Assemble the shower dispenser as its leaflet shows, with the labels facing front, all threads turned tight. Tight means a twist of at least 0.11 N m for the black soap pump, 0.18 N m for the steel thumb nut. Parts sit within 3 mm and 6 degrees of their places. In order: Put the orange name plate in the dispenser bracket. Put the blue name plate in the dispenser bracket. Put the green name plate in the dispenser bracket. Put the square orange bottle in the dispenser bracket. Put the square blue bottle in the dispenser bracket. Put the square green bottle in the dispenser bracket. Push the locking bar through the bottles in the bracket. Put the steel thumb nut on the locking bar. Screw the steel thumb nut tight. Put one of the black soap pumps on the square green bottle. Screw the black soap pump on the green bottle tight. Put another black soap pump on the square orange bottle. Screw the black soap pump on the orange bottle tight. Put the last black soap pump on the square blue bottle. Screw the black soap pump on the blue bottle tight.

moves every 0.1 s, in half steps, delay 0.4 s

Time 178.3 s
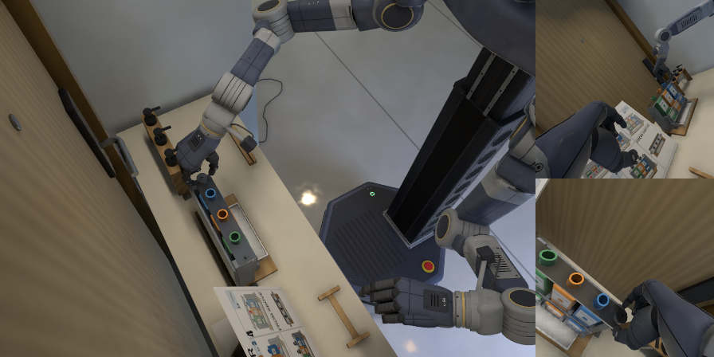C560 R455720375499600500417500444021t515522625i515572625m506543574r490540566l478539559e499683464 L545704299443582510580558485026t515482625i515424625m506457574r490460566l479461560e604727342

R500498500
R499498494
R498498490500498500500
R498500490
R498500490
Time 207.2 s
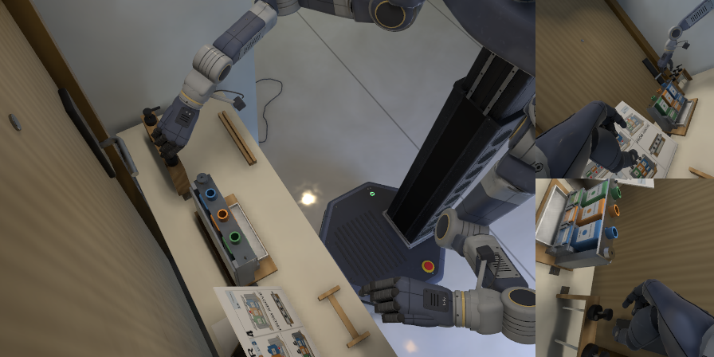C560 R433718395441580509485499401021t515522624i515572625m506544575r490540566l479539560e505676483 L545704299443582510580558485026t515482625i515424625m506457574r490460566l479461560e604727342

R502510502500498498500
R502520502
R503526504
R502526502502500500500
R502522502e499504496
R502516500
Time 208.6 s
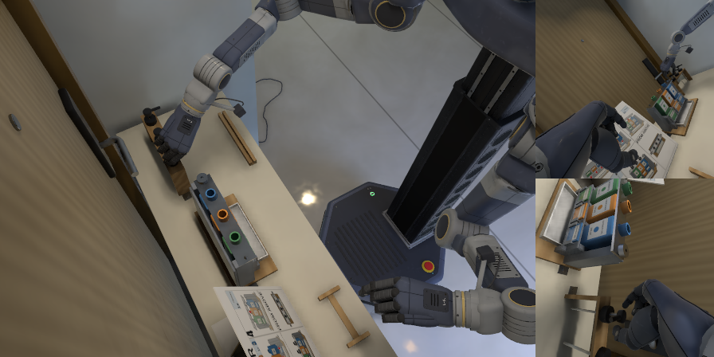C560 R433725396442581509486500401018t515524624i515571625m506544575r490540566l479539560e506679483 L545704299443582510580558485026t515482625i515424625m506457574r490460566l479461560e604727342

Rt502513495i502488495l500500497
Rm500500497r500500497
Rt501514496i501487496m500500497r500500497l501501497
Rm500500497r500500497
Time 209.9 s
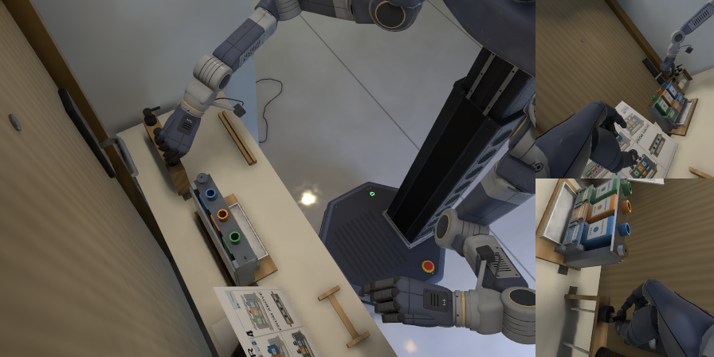C560 R433725396442581509485500401008t515531624i515563625m506544566r491540558l479540553e506679483 L545704299443582510580558485026t515482625i515424625m506457574r490460566l479461560e604727342

R504408497e486446501
R509408486r500502499e484448493
R516414468e480452480
R530434443500504500500e474458462
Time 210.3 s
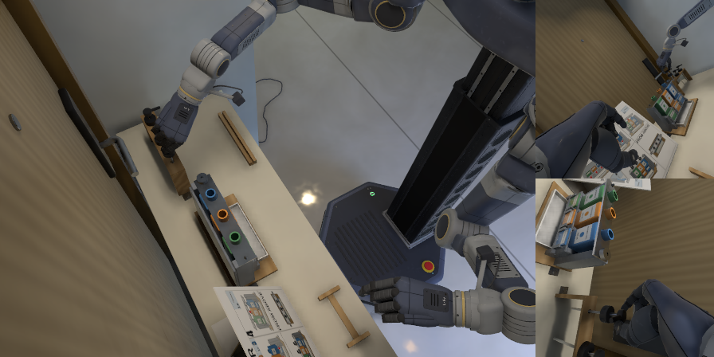C560 R433713396442581509485500401008t515531624i515563625m507545563r490541557l478541552e504674484 L545704299443582510580558485026t515482625i515424625m506457574r490460566l479461560e604727342

R542454422500508500500e471466447
R548462411500510502500e468464429
R552466412500514502500 Le498502498
R557470415500514500500
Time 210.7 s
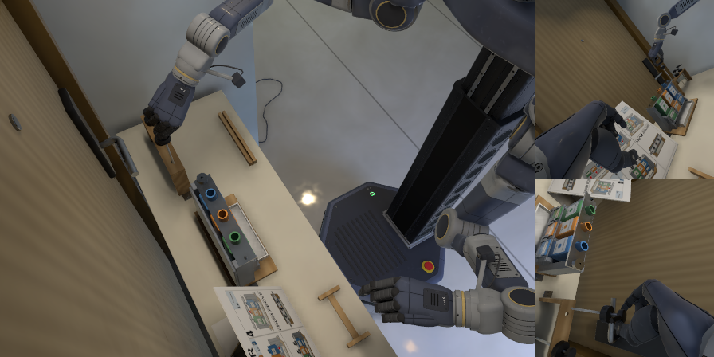C560 R435694391442581509485500401008t515531624i515563625m507545562r490543556l478541551e501663482 L545704299443582510580558485026t515482625i515424625m506457574r490460566l479461560e604727342

R561472417500514500500
R564476420500516500500
R566476422498514500500
R565480426498514500500e500474406
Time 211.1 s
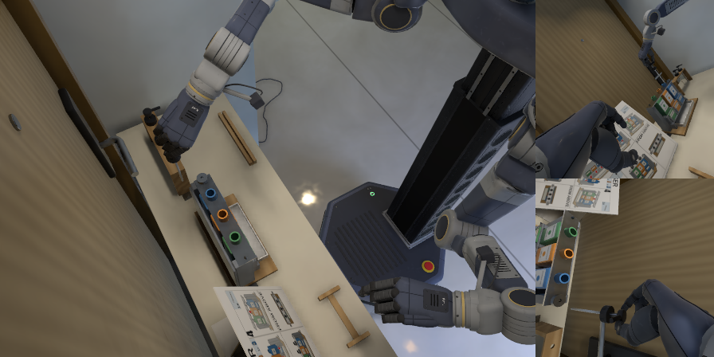C560 R444687375443581513478500402008t515531624i515563625m507545562r490543556l478541551e494655468 L545704299443582510580558485026t515482625i515424625m506457574r490460566l479461560e604728342

R564484432500514500500e506474407
R560486441500510502500e510478418
R556490452500506502500
R549492462
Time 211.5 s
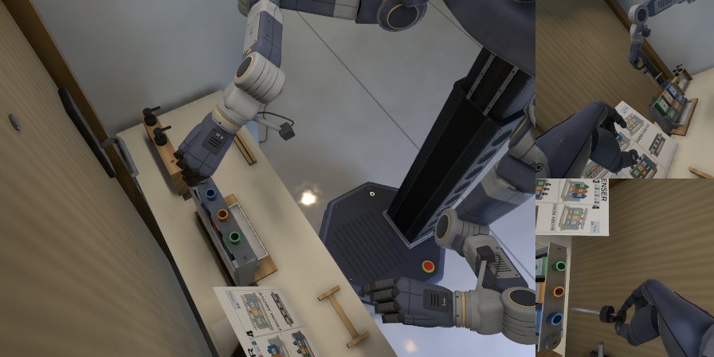C560 R457682357445581519467500405008t515531624i515563625m507545562r490543556l478541551e491650449 L546704299443582510580558485026t515482625i515424625m506457574r490460566l479461560e604727342

R542496467
R534500475
R527504480
R515502491
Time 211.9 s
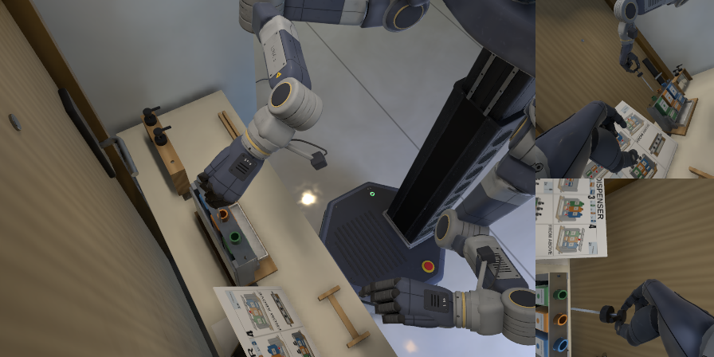C560 R471679342446581524460500408008t515531624i515563625m507545562r490543556l478541551e493645432 L546704299443582510580558485026t515482625i515424625m506457574r490460566l479461560e604727342

R506500499
hold
hold
hold
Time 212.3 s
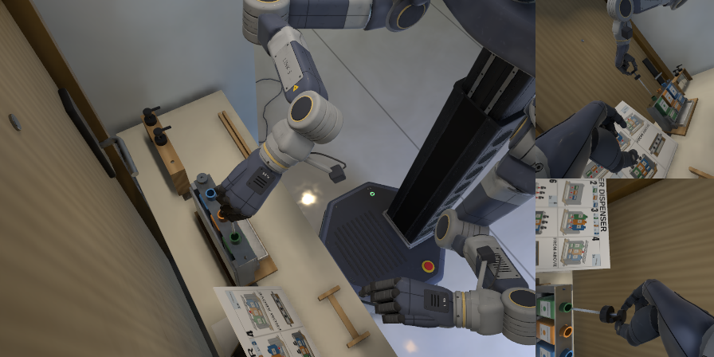C560 R478679336446581524460500408008t515531624i515563625m507545562r490543556l478541551e495645424 L546704299443582510580558485026t515482625i515424625m506457574r490460566l479461560e604727342

hold
R501500504
hold
R501498504
R501498504
hold
R501500504
R501512504500500498500
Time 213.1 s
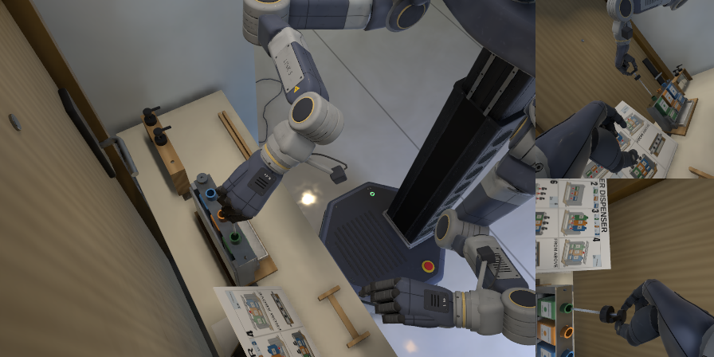C560 R478679336446581523460500408008t515531624i515563625m507545562r490543556l478541551e495645424 L546704299443582510580558485026t515482625i515424625m506457574r490460566l479461560e604727342

R501528504
R501542504500496498500e496516509
R501550504500488500500
R501554506500478500500
R503554505500472500500
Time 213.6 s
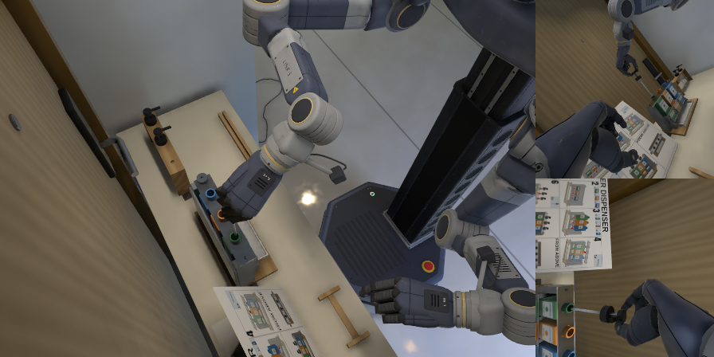C560 R478681337446581523460500408008t515531624i515563625m507545562r490543556l478541551e495646424 L546704299443582510580558485026t515482625i515424625m506457574r490460566l479461560e604727342

R503550505498472500500
R503546505498476500500
R501544504500484500500e498526519
R501544504500492500500e500518508
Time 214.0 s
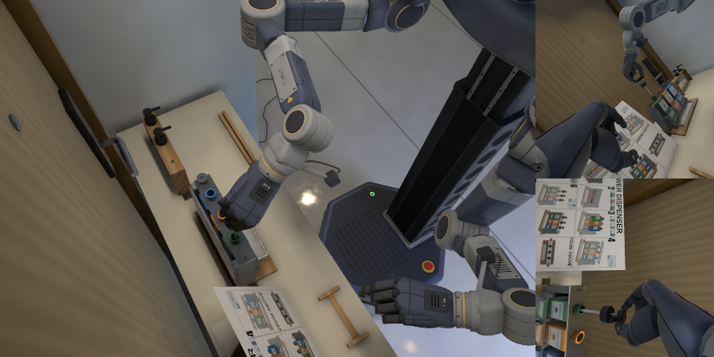C560 R478691337445581519468500405008t515531624i515563625m507545562r490543556l478541551e493651428 L546704299443582510580558485026t515482625i515424625m506457574r490460566l479461560e604727342

R502536502
R502528502
R502514502
hold
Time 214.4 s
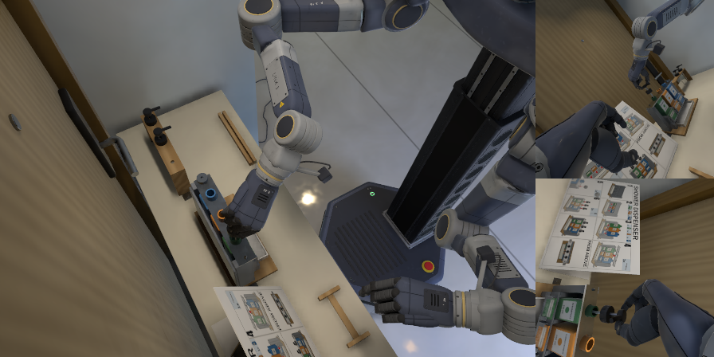C560 R478703337442581509486500401008t515531624i515563625m507545562r490543556l478541551e492658434 L546704299443582510580558485026t515482625i515424625m506457574r490460566l479461560e604727342

hold
R500500502
R500504502
R500508502
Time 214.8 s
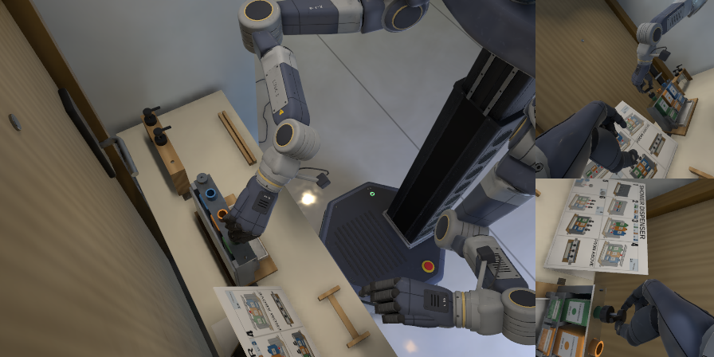C560 R478708337442581508486500401008t515531624i515563625m507545562r490543556l478541551e492661435 L546704299443582510580558485026t515482625i515424625m506457574r490460566l479461560e604727342

R500510502
R500510502
R500498502
hold
hold
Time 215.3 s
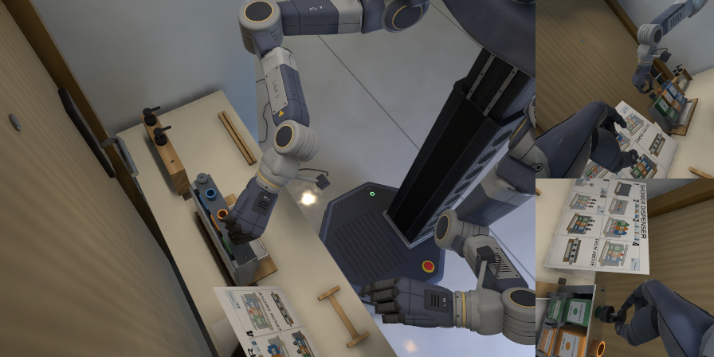C560 R478709337442581508486500401008t515531624i515563625m507545562r490543556l478541551e492662435 L546704299443582510580558485026t515482625i515424625m506457574r490460566l479461560e604727342

hold
hold
hold
R502490502
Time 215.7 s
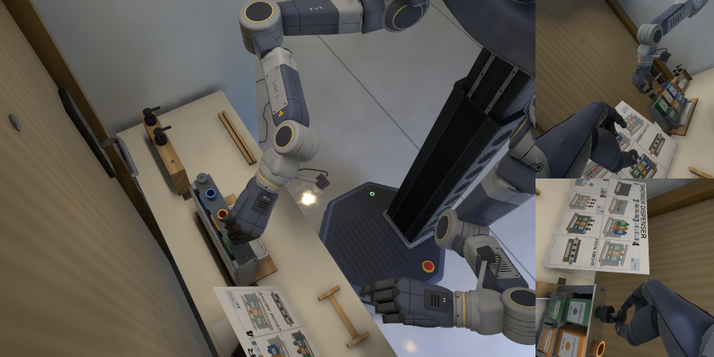C560 R477709337442581508486500401008t514531624i515563625m507545562r490543556l478541551e492662435 L546704299443582510580558485026t515482625i515424625m506457574r490460566l479461560e604727342

R502478502
R502468502
R502462502
R502454502
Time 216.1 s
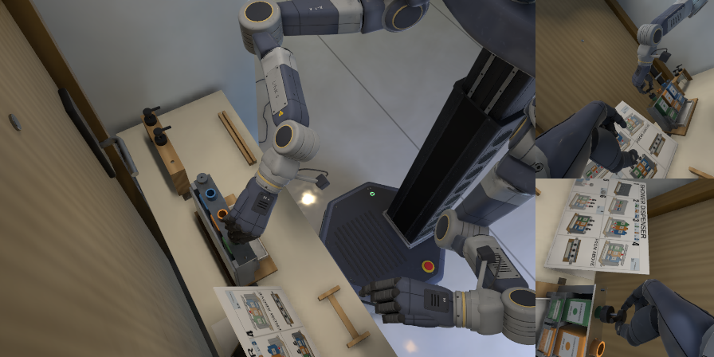C560 R477709337442581508486500401008t515531624i515563625m507545562r490543556l478541551e492662435 L546704299443582510580558485026t515482625i515424625m506457574r490460566l479461560e604727342

R502452502
R502450502e499470496
R502450502502502500500e501470496
R500452500500510500500e503468485
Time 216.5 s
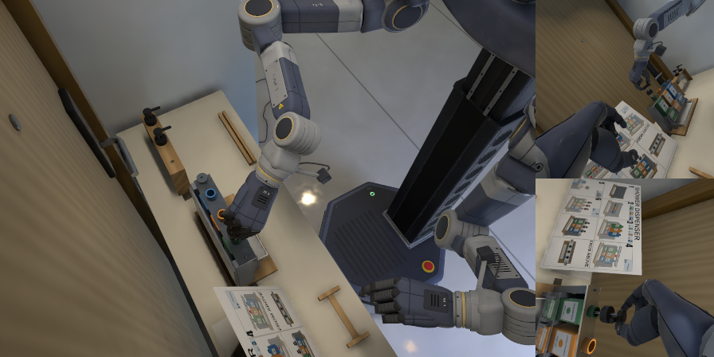C560 R478702337442581508486500401008t515531624i515563625m507545562r490543556l478541551e492659435 L546704299443582510580558485026t515482625i515424625m506457574r490460566l479461560e604727342

R502456500500518500500e507470472
R502458498500522502500
R502464500500522502500
R502468500500520500500
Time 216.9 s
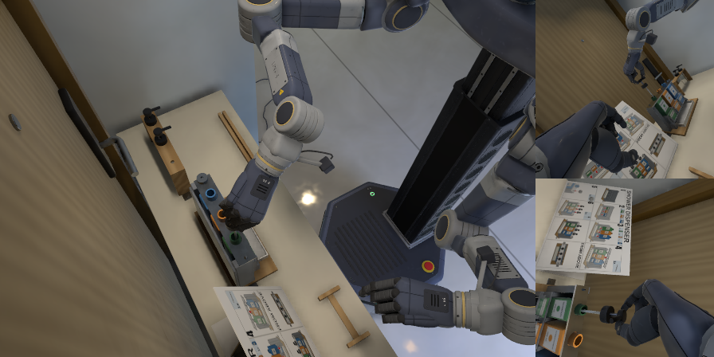C560 R478692337442581509485500401008t515531624i515563625m507545562r490543556l478541551e492653434 L546704299443582510580558485026t515482625i515424625m506457574r490460566l479461560e604727342

R502472500500518500500
R502476500500514502500
R500482502500510502500
R500490502500506500500
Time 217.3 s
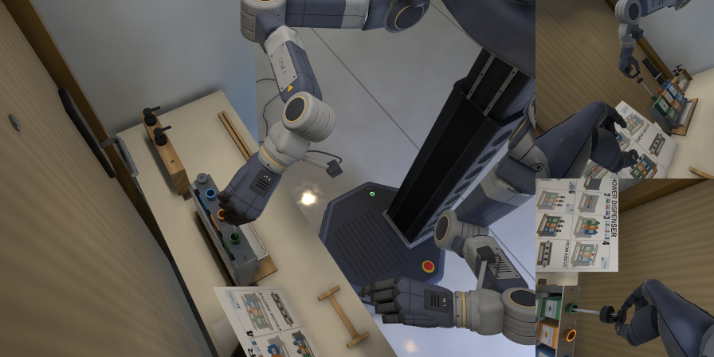C560 R478683337444581518469500405008t515531624i515563625m507545562r490543556l478541551e493647429 L546704299443582510580558485026t515482625i515424625m506457574r490460566l479461560e604728342

hold
hold
R503514504498500500500
R503528505496498503500
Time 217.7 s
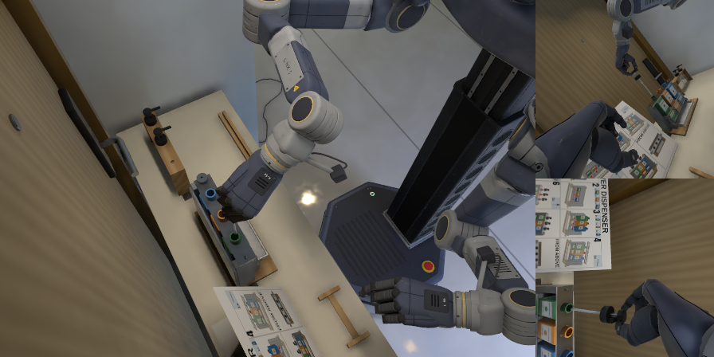C560 R478679336446581524460500408008t515531624i515563625m507545562r490543556l478541551e495644424 L546704299443582510580558485026t515482625i515424625m506457574r490460566l479461560e604728342

R501542506498494502500
R501552506498490500500e493524516
R501556504500482500500
R501554506500474500500
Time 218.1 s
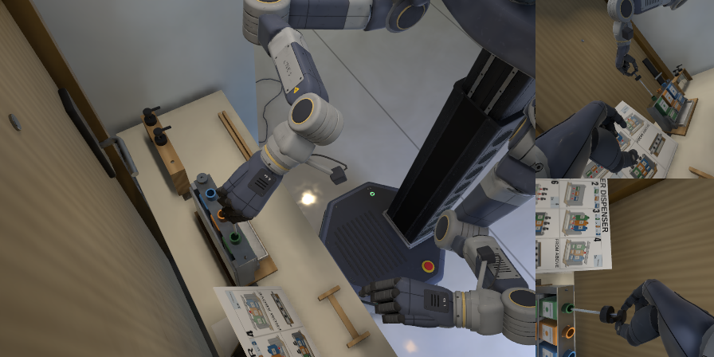C560 R478680336446581524460500408008t515531624i515563625m507545562r490543556l478541551e495645424 L546704299443582510580558485026t515482625i515424625m506457574r490460566l479461560e604728342

R503552505500472498500
R503548505498476500500
R501546504498486500500
R500544502500494500500e500522508
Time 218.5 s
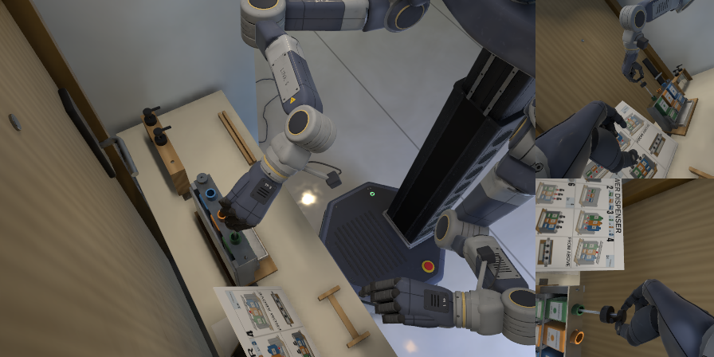C560 R478692337443581517470499405008t515531624i515563625m507545562r490543556l478541551e493650428 L546704299443582510580558485026t515482625i515424625m506457574r490460566l479461560e604727342

R500536502e500514502
R502526502e500514502
R502514502e500506500
Re500502500
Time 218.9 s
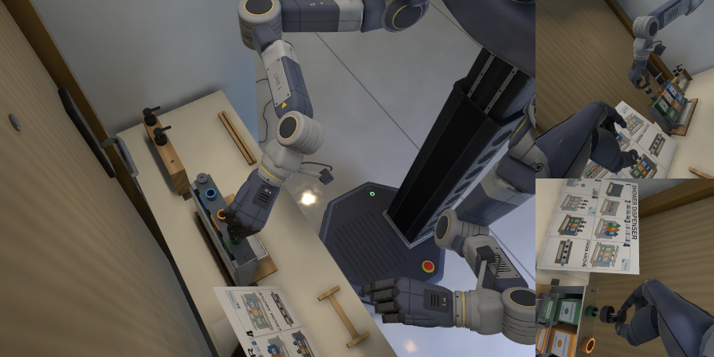C560 R478703337442581508484499401008t515531624i515563625m507545562r490543556l478541551e492658434 L546704299443582510580558485026t515482625i515424625m506457574r490460566l479461560e604727342

hold
hold
R502500502
R500504502
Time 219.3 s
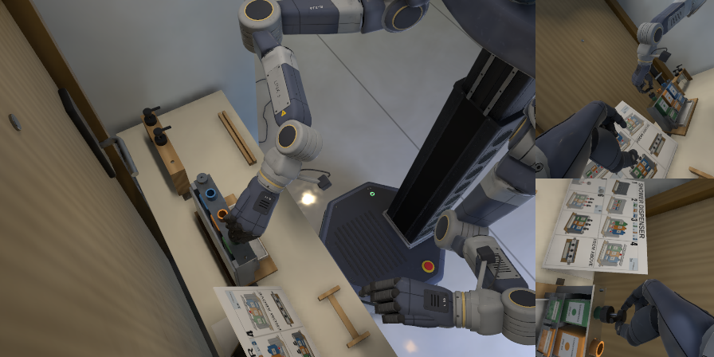C560 R478708337441581508484499401008t515531624i515563625m507545562r490543556l478541551e492660434 L546704299443582510580558485026t515482625i515424625m506457574r490460566l479461560e604728342

R500508502
R500510502
R503510504
R502498502t503513496l500501500
R500496502
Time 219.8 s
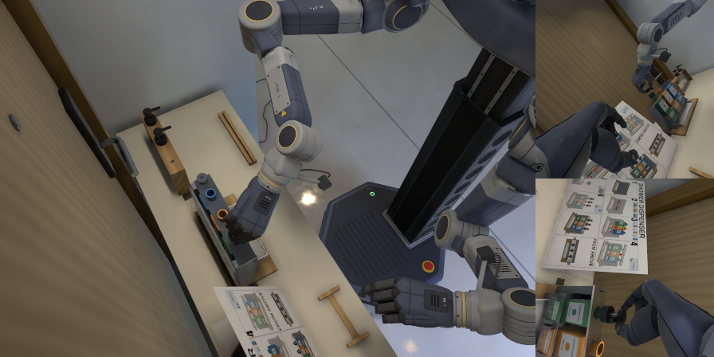C560 R478709337442581508484499401008t515531624i515563625m507545562r490543556l478541551e492661434 L546704299443582510580558485026t515482625i515424625m506457574r490460566l479461560e604727342

hold
hold
hold
hold
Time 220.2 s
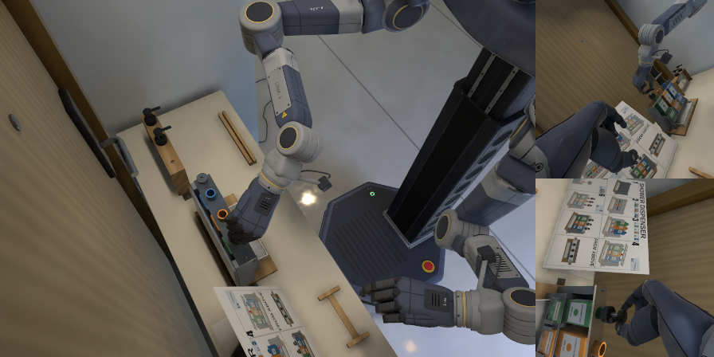C560 R478709337441581508484499401008t515531624i515563625m507545562r490543556l478542551e492661434 L546704299443582510580558485026t515482625i515424625m506457574r490460566l479461560e604727342

R501490504
R500478502
R500468502
R502462502
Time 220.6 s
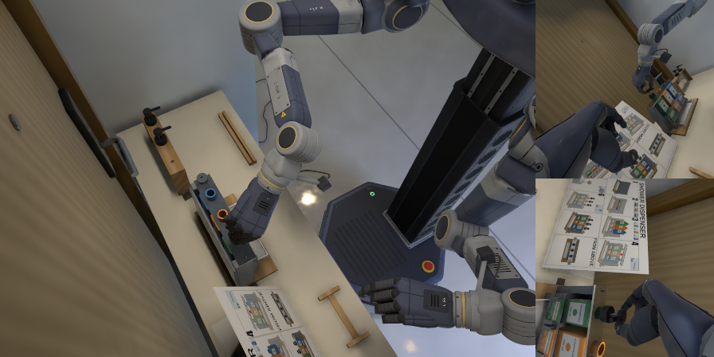C560 R478709337442581508484499401008t515531624i515563625m507545562r490543556l478542551e492661434 L546704299443582510580558485026t515482625i515424625m506457574r490460566l479461560e604727342

R502456502
R502452502e498472500
R502450502e500472500
R500450502e501474496
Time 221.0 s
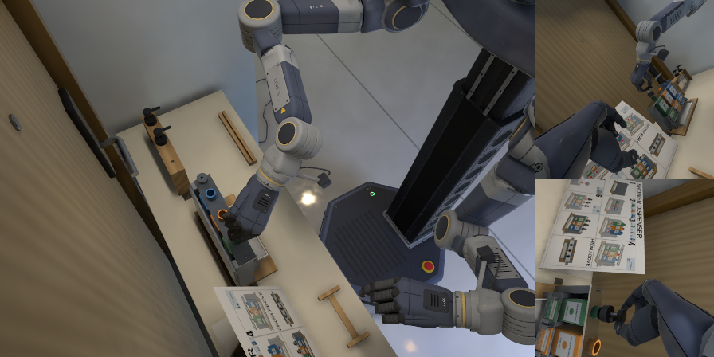C560 R478706337442581508484499401008t516531624i515563625m507545562r490543556l478542551e492660435 L546704299443582510580558485026t515482625i515424625m506457574r490460566l479461560e604727342

R500452502500508498500e502470491
R502454500500518498500e506472476
R502458500500522500500
R502464500500522500500
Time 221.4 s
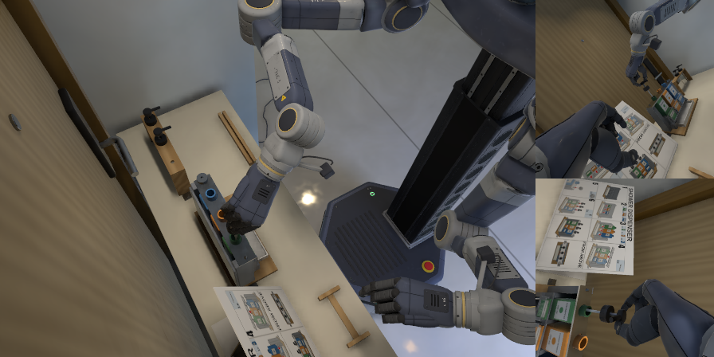C560 R478695337441581508484499401008t516531624i515563625m507545562r490543556l478542551e492654435 L546704299443582510580558485026t515482625i515424625m506457574r490460566l479461560e604728342

R500470500500518500500
R500474500500516500500
R500476502500514502500
R502482502500510502500
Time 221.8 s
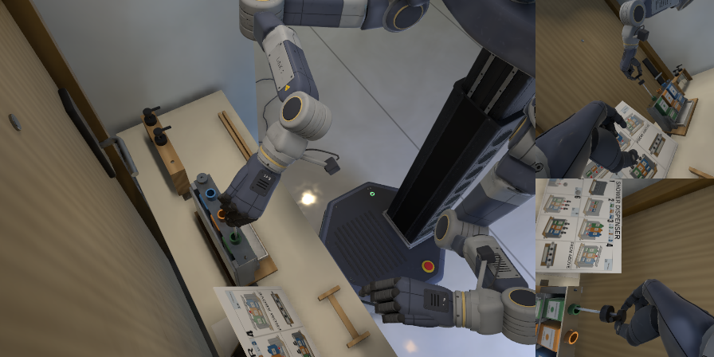C560 R478686337443581514474499403008t516531624i515563625m507545562r490543556l478542551e493648431 L546704299443582510580558485026t515482625i515424625m506457574r490460566l479461560e604727342

R502490502
hold
Rt500513496
hold
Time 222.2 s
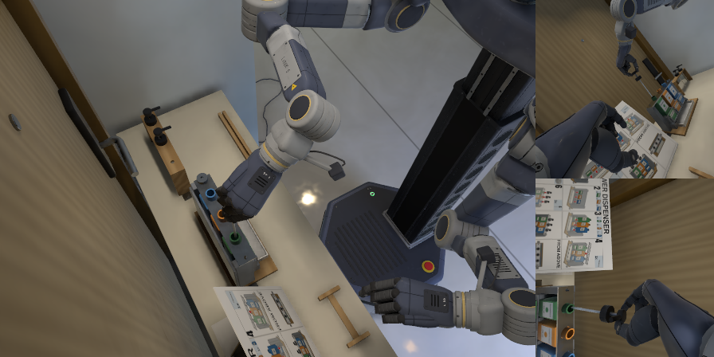C560 R478680337446581521462499407008t516531624i515563625m507545562r490543556l478542551e494645426 L546704299443582510580558485026t515482625i515424625m506457574r490460566l479461560e604727342

R501500504
R500512502502500500500
R500528502504500499500
R502544502504494501500e497516505
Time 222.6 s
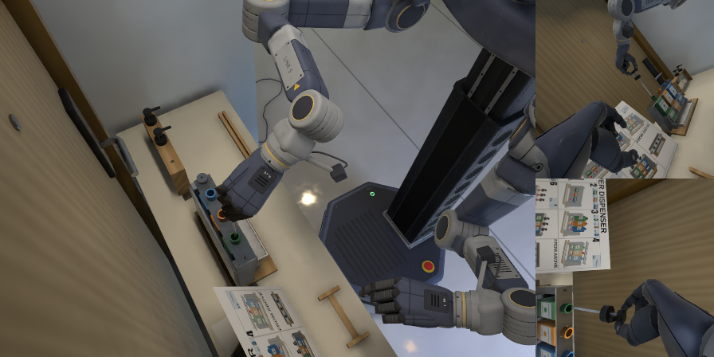C560 R478679337446581522460499408008t516531624i515563625m507545562r490543556l478542551e495644425 L546704299443582510580558485026t515482625i515424625m506457574r490460566l479461560e604727342

R503552504502486502500e493524516
R501554506500478500500e489532529
R502552508498472500500e488530541
R502548508498470500500
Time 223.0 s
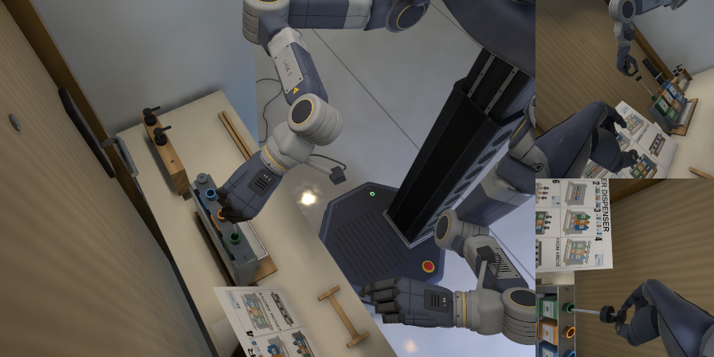C560 R478682337446581524460500408008t515531624i515563625m507545562r490543556l478542551e495646424 L546704299443582510580558485026t515482625i515424625m506457574r490460566l479461560e604727342

R501546506500474500500
R501546504500484498500
R502544502500492498500
R502538502
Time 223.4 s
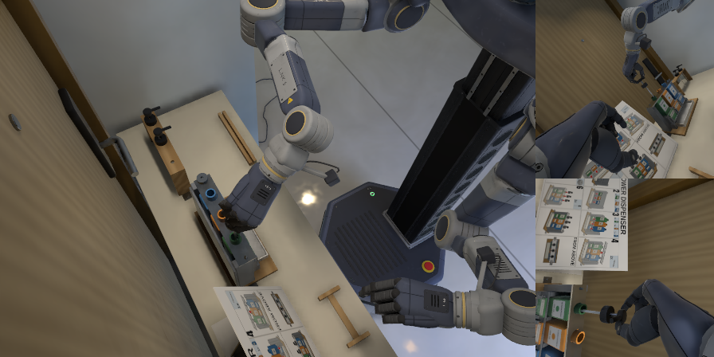C560 R478692337443580518472501404008t515531624i515563625m507545562r490543556l478542551e493651430 L546704299443582510580558485026t515482625i515424625m506457574r490460566l479461560e604728342

R502528502
R501514504
hold
hold
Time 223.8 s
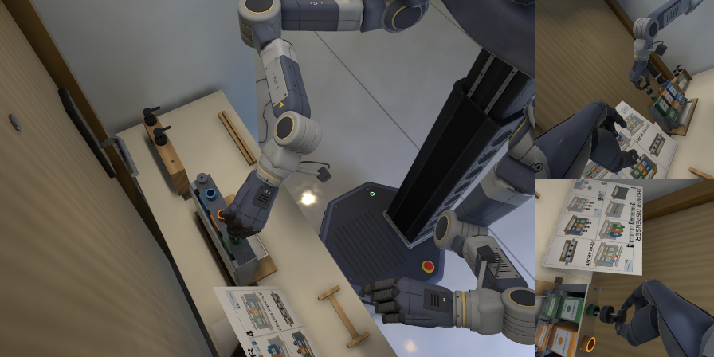C560 R478704337441580508488501401008t515531624i515563625m507545562r490543556l478542551e492658435 L546704299443582510580558485026t515482625i515424625m506457574r490460566l479461560e604728342

R502498502
hold
R502504500498498502500
R500508500
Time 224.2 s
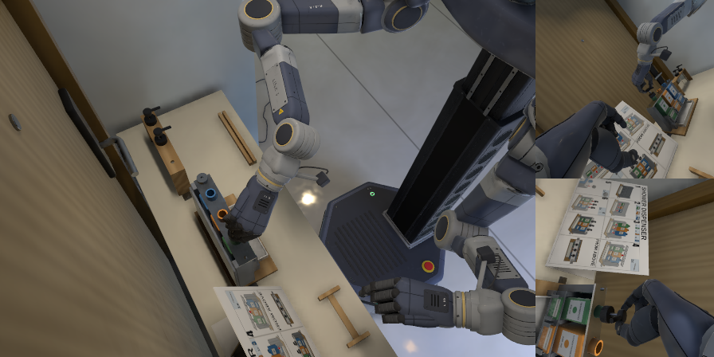C560 R478708337441581508488501401008t515531624i515563625m507545562r490543556l478542551e492660435 L546704299443582510580558485026t515482625i515424625m506457574r490460566l479461560e604728342

R500510500
R500510502
R502498502
Rt503513497
hold
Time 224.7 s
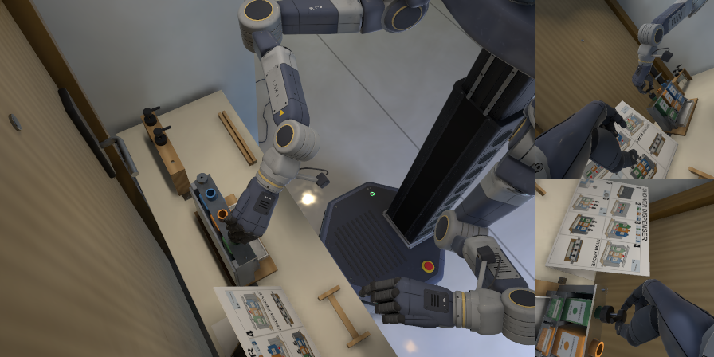C560 R478709337440580507489500401008t514531624i515563625m507545562r490543556l478542551e492661435 L546704299443582510580558485026t515482625i515424625m506457574r490460566l479461560e604728342

hold
hold
hold
hold
